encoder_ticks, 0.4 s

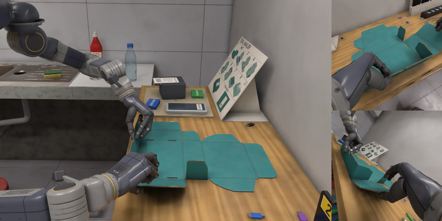R joints 75 27 -57 91 96 -70 -70, 504 -214 878, 42 53 -73, 45 57 68, 43, tips 15 17 125, 23 75 125, 6 75 125, -10 40 67, -21 39 60. L joints 49 61 -91 110 46 -60 65, 465 44 852, -10 -43 -90, -99 11 6, 0, tips 16 -30 124, 22 -42 123, 6 -43 123, -10 -43 56, -22 -42 51. Torso joints 509. Base. Camera 550 -839 1335, 0 92 -40, 100 0 1
2897,2358,1394,3079,3146,1257,1253,43,15,17,125,23,75,125,6,75,125,-10,40,67,-21,39,60,2604,2741,1012,3297,2576,1362,2793,0,16,-30,124,22,-42,123,6,-43,123,-10,-43,56,-22,-42,51,509,0,0,2048

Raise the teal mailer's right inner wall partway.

2809,2478,1355,3206,3016,1325,1541,41,15,19,124,23,75,125,6,75,125,-10,40,67,-21,39,59,2601,2737,1004,3284,2576,1364,2788,0,19,-60,111,19,-33,118,4,-33,116,-10,-42,56,-22,-42,51,508,0,0,2048
